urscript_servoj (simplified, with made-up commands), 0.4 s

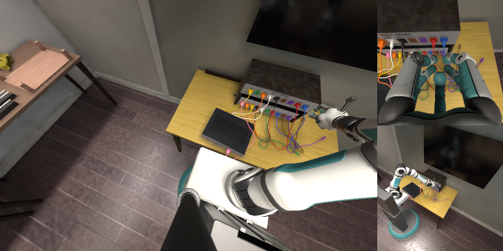R joints 43 17 121 82 29 32, 563 -301 1056, 72 -1 -70, -58 -57 -58, 24, tips 0 -22 147, 21 -7 147, 10 13 146, 12 -17 93, -15 -5 146. Torso joints 714. Base. Camera -3 209 1637, 39 16 -91, 37 -93 0
servoj([0.7465, 0.2966, 2.1132, 1.4276, 0.5024, 0.5581])
rq_move(217)
set_thumb([0.000, -0.022, 0.147])
set_index([0.021, -0.007, 0.147])
set_middle([0.010, 0.013, 0.146])
set_ring([0.012, -0.017, 0.093])
set_little([-0.015, -0.005, 0.146])
set_torso([0.714])
set_base([0.000, 0.000, 0.0000])

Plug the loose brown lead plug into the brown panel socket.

servoj([0.7913, 0.5343, 1.8676, 1.3391, 0.5157, 0.6328])
set_index([0.021, -0.007, 0.146])
set_middle([0.010, 0.012, 0.146])
set_ring([0.012, -0.017, 0.094])
set_base([0.000, 0.000, -0.0001])
